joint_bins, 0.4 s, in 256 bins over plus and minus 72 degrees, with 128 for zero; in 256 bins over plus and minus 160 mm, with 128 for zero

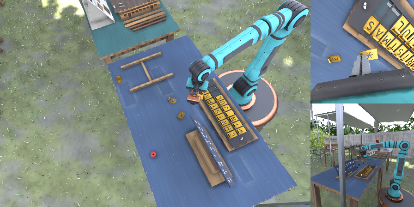R joints 8 -10 111 0 79 -42, 548 -64 950, 1 0 -100, -57 82 0, 3. Base. Camera 1014 324 1918, -22 -44 -87, -80 60 -10

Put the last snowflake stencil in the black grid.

131 112 145 128 127 72 1 128 128 128
